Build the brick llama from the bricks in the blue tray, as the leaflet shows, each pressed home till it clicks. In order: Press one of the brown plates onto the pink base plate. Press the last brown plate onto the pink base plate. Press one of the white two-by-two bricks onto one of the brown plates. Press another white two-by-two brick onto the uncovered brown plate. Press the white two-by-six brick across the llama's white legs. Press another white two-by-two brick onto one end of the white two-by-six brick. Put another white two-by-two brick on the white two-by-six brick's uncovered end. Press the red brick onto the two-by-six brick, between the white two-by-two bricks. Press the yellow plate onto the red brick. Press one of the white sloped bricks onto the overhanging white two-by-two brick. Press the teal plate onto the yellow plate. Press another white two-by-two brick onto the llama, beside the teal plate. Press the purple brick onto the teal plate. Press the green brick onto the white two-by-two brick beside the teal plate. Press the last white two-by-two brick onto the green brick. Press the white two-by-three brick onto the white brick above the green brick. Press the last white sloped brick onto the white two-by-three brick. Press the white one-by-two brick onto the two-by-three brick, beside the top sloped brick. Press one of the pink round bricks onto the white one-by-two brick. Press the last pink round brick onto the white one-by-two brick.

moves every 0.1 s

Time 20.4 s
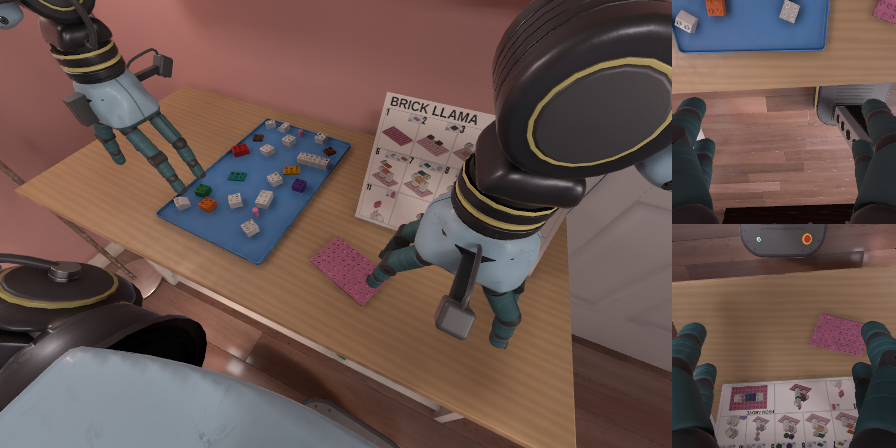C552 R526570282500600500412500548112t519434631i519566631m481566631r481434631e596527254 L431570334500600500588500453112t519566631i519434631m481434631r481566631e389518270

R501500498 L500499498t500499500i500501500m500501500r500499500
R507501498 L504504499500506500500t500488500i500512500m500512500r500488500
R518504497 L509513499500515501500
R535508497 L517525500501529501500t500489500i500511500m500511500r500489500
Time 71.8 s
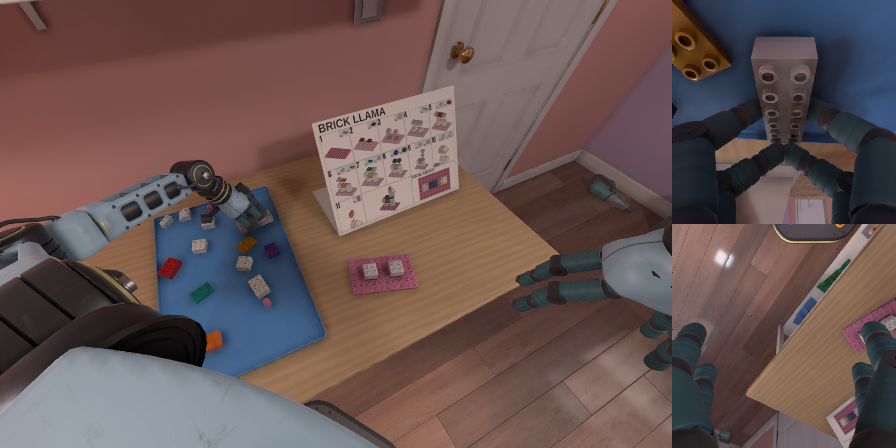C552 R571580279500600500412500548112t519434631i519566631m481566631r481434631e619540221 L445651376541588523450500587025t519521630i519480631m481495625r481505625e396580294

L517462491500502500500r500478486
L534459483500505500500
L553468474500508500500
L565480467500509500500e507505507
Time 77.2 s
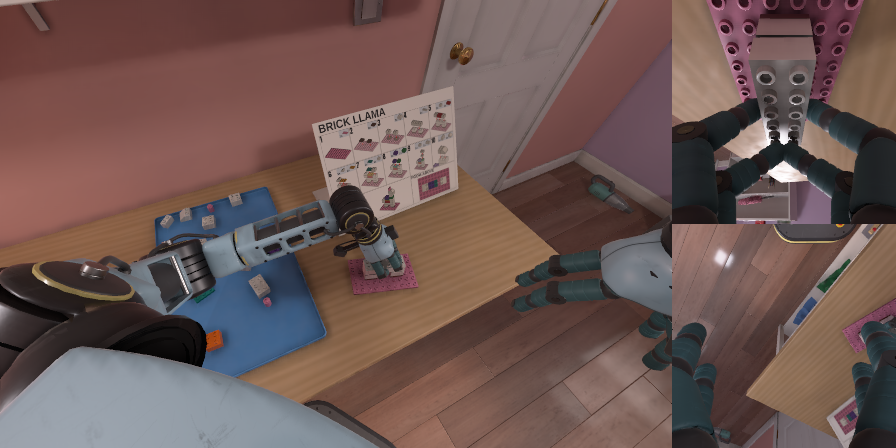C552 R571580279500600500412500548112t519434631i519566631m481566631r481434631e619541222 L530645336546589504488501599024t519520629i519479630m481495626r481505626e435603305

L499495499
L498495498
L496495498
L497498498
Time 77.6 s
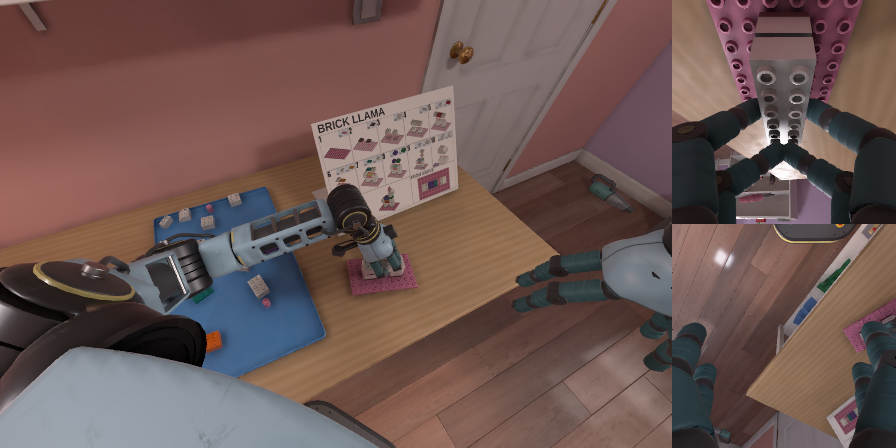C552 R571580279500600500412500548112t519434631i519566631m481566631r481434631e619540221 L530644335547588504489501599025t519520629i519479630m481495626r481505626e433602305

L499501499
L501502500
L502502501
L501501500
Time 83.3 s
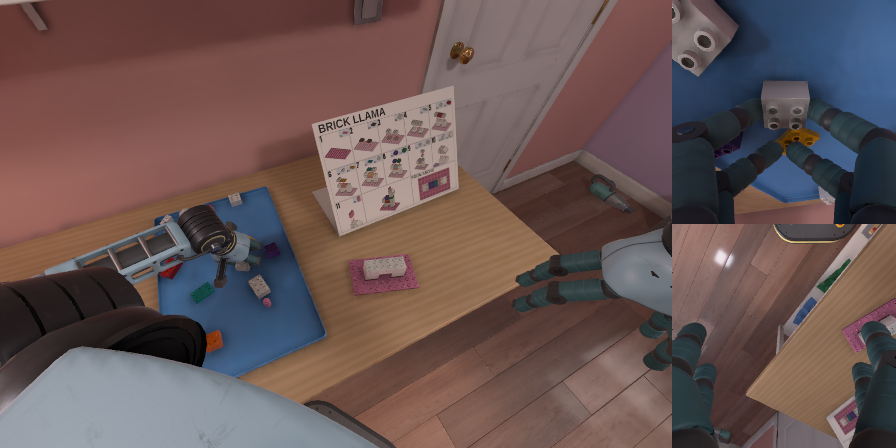C552 R571580279500600500412500548112t519434631i519566631m481566631r481434631e619541222 L441653344502594534400500506025t519521630i519480630m481495626r481506625e389583271

L500487499i500537479m500525484r500475485
L503475498500502500500t499474489i500539478m500522486r500478487
L522467497498511501500e497488517
L545467496497521502500i500539477e500482540
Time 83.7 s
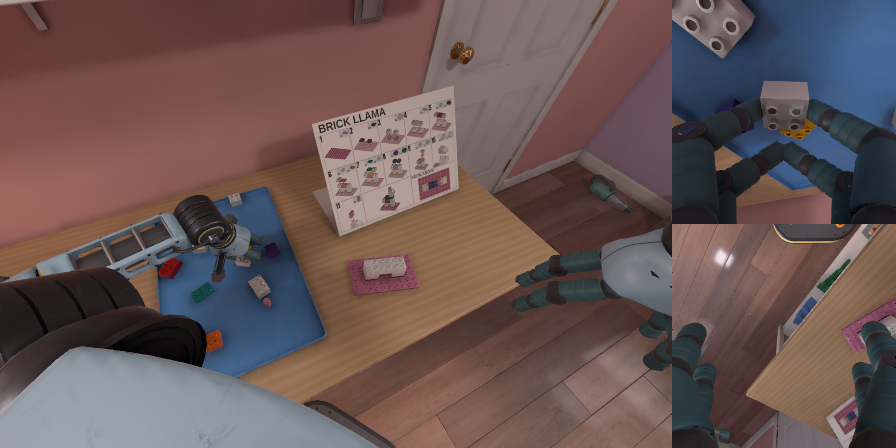C552 R571580279500600500412500548112t519434631i519566631m481566631r481434631e619541222 L445645344504594533401499513025t518521630i519480630m481495626r481505625e389581272

L564474495496530502500
L572481493495534502500e516488562
L574486492495537501500e528512551
L578487491496539500500
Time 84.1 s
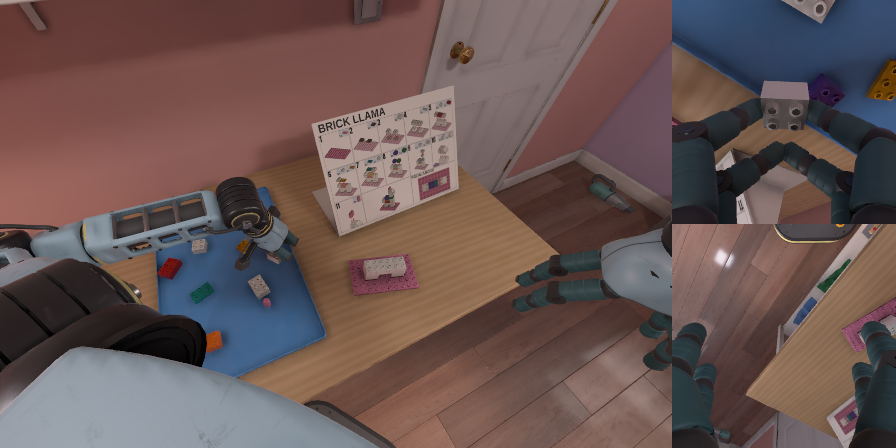C552 R571580279500600500412500548112t519434631i519566631m481566631r481434631e619540221 L468639342512596525413498549025t518521630i519480630m481495626r481505626e393578290

L582487489498541499500
L585486489499542498500
L585486488500542497500
L584486488501542496500
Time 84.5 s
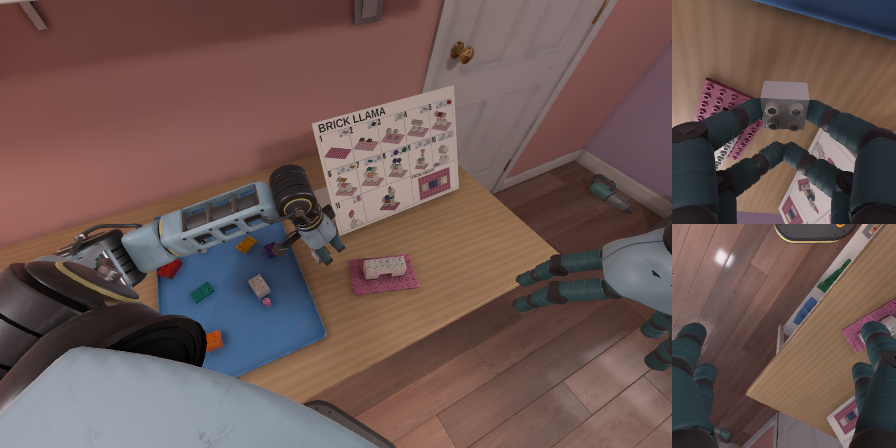C552 R571580279500600500412500548112t519434631i519566631m481566631r481434631e619540222 L496635338523596514445501583025t518521630i519480630m481495626r481505626e411592301

L580488487502540495500
L575490488503538494500
L557499490503529494500
L536508493503518496500
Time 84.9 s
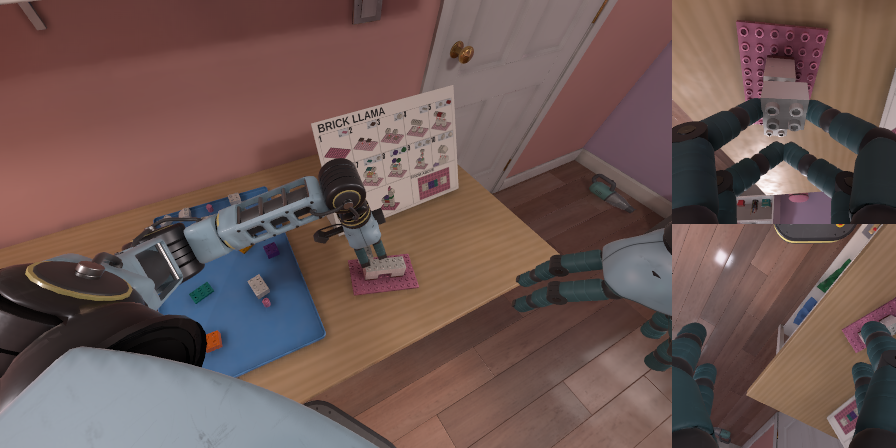C552 R571580279500600500412500548112t519434631i519566631m481566631r481434631e619540221 L519633335532595505482501598025t518521630i519480630m481495626r481505626e430598309

L517511496502509497500
L506508498
hold
hold
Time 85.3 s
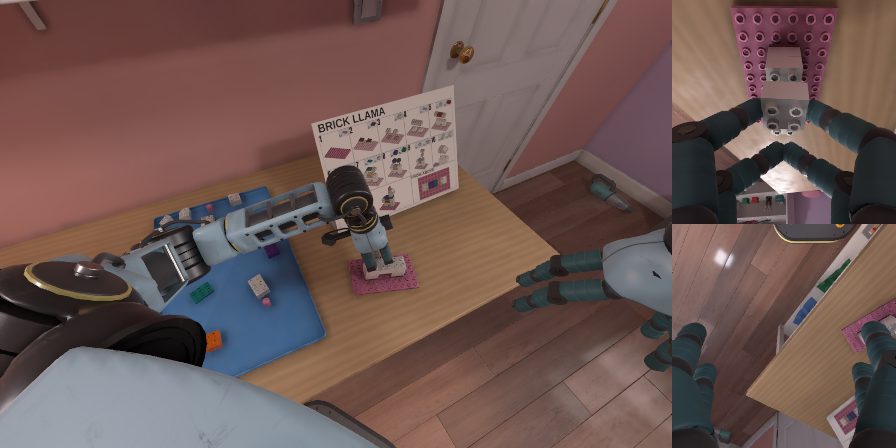C552 R571580279500600500412500548112t519434631i519566631m481566631r481434631e619540221 L523635334534594505487500599025t518521630i519480630m481495626r481505626e433599309

Li499539477m500523485r500478486
Li499539477
L499501499499500500500t501475489i499539476
L499507499497500500500i499539476r500478485
L500511499495500500500i498539476
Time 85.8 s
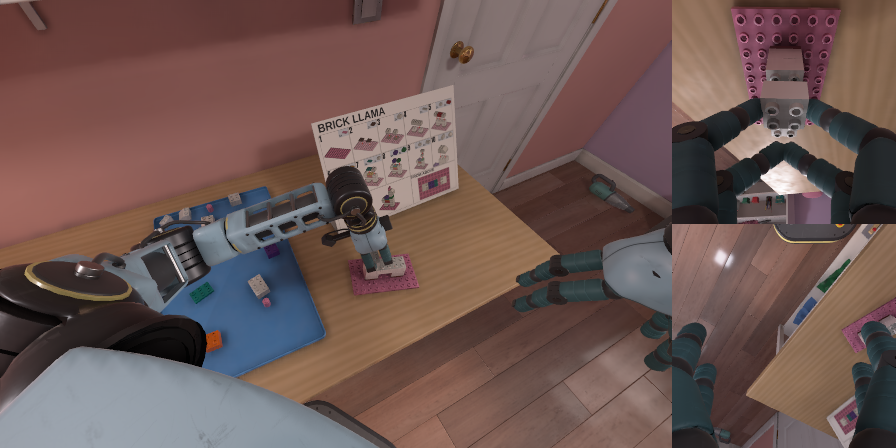C552 R571580279500600500412500548112t519434631i519566631m481566631r481434631e619540221 L522637334534594503487502599025t519521630i519480630m481495626r481505626e432599308

L500512500i498539476
L501509500i498539476
L501505500i498539476
L501503500i498539476
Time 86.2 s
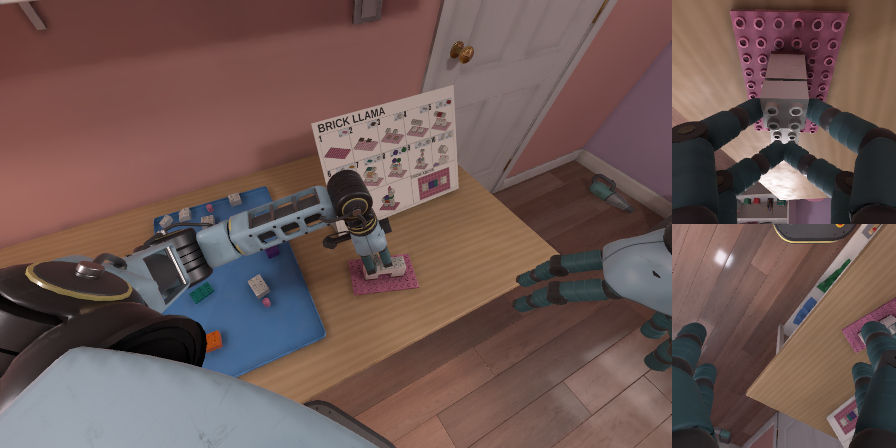C552 R571580279500600500412500548112t519434631i519566631m481566631r481434631e619540221 L523640334534594500487505599025t519521630i519480630m481495626r481505626e433600308

L501501499i498539476
Li498539476
L500500499i498539476
L500501500t500475490i498540476
L500501499i498540476
L501502498i498539476
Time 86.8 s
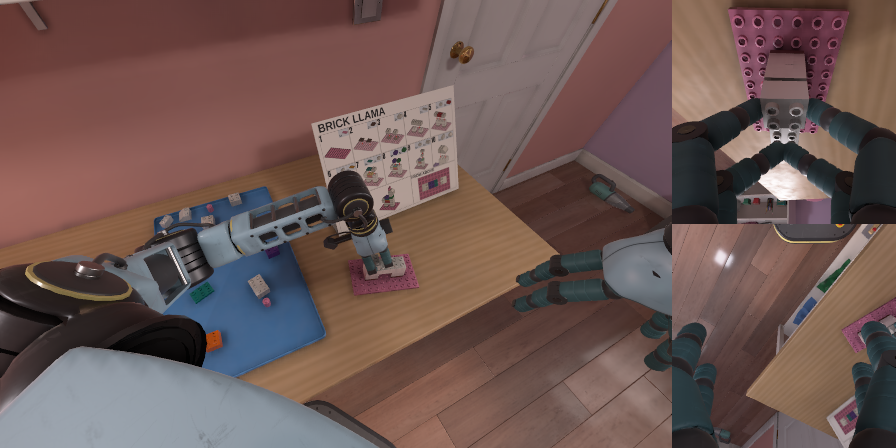C552 R571580279500600500412500548112t519434631i519566631m481566631r481434631e619540222 L523640335534594500487504599025t519521630i519480630m481495626r481505626e434600308

L501505499i498539476
L501508499i499539476
L501510500i499539476
L501511499i499539476
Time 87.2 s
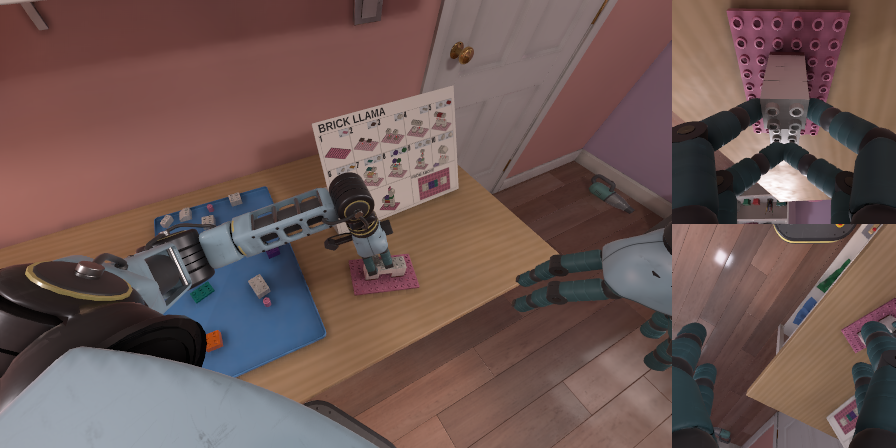C552 R571580279500600500412500548112t519434631i519566631m481566631r481434631e619540222 L524641335534594501487504599024t519521630i519480630m481495626r481505626e434600308

Li499539476
L501509500t499474488i500538478
hold
hold
hold
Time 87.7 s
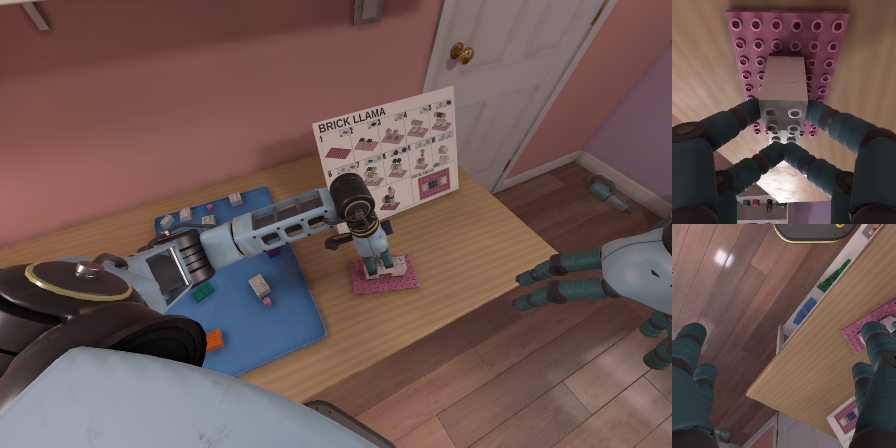C552 R571580279500600500412500548112t519434631i519566631m481566631r481434631e619541222 L524642335534594501487504599024t518520629i519479630m481495626r481505626e435600309

L500504499500500500500t500479492i500535483m500520487r500481488
L499500499t500491498i500516495m500509496r500492496
L499499499t500501500i500499500m500499500r500501500
L499498499t500503500i500497500m500497500r500503500
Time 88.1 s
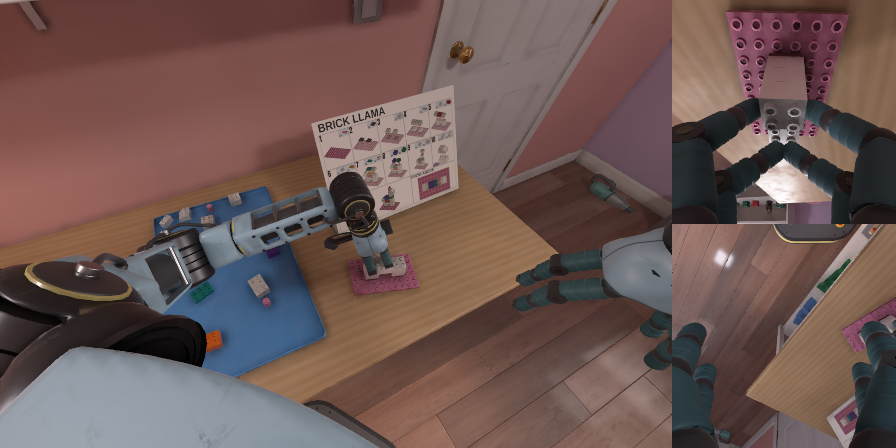C552 R571580279500600500412500548112t519434631i519566631m481566631r481434631e619540222 L523641335533594501487504599028t518521629i519477631m481494627r481507626e434600308

L497488500500499500500t500504500i500496500m500496500r500504500
L490478502500496500500t500509501i500492500m500484503r500516503
L469477511499487503500t500509501i500492500m500482503r500518504
L446485521497476505500t500504501i500496500m500483503r500517504
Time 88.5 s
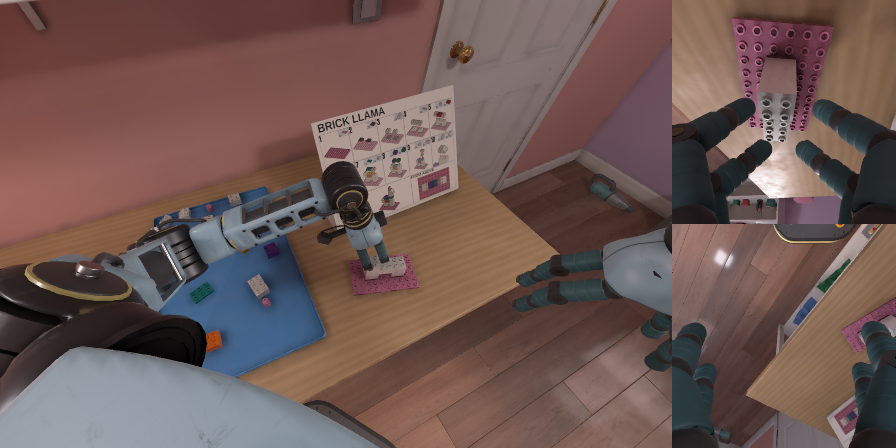C552 R571580279500600500412500548112t519434631i519566631m481566631r481434631e619540221 L517635337531595503478504597044t518530630i519470631m481480629r481520629e431598309

L429495528496469507500m500489502r500511502
L421501531496465507500
L418504531498464507500m500496501r500504501
L417504531499464506500e454477483
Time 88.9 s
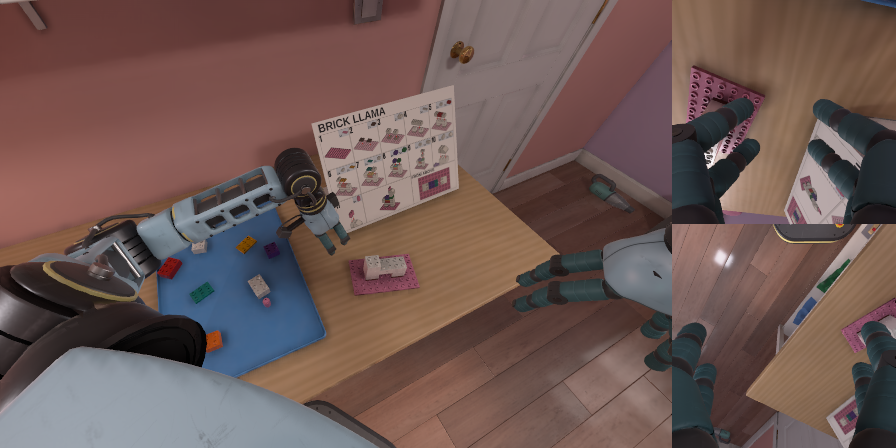C552 R571580279500600500412500548112t519434631i519566631m481566631r481434631e619540221 L492635347522597510441505581043t518529631i519470631m481472631r481528631e415592305

L416504530500464506500
L416504530501463505500
L415504529502463505500t500501501
L415504529503463504500
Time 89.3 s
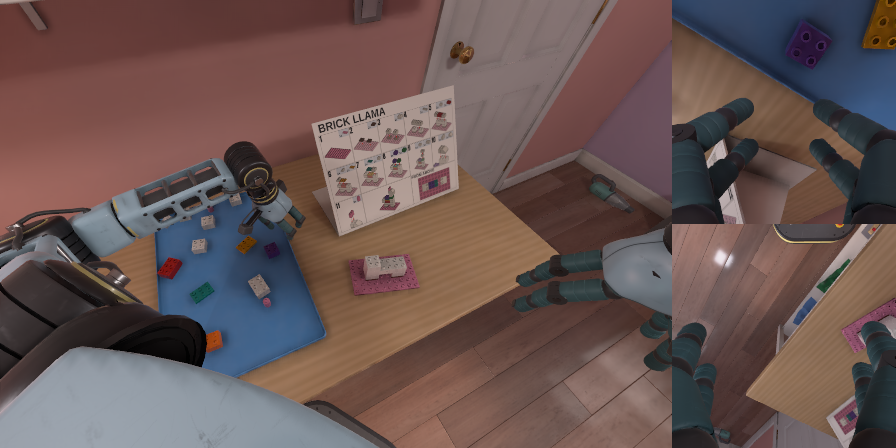C552 R571580279500600500412500548112t519434631i519566631m481566631r481434631e619540221 L463637358511598518413501549043t518530631i519470631m481471631r481529631e400582299

L415503528504463503500e472468483
L415503528505463502500e478478480
L414503526506463502500e485493478
L414503525507464501500
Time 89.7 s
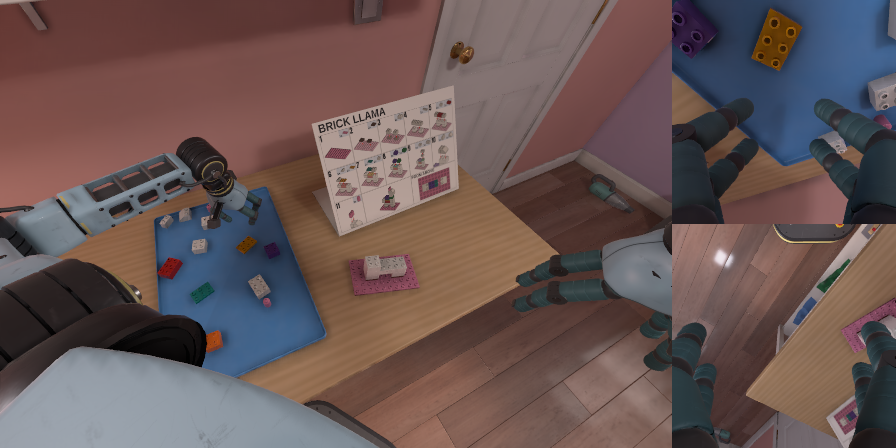C552 R571580279500600500412500548112t519434631i519566631m481566631r481434631e619540221 L435638368501597526400499509044t518530632i519470631m481471631r481530631e392574292

L416504524507464501500
L422505521508467500500
L441510515506474501500
L461514509505483501500
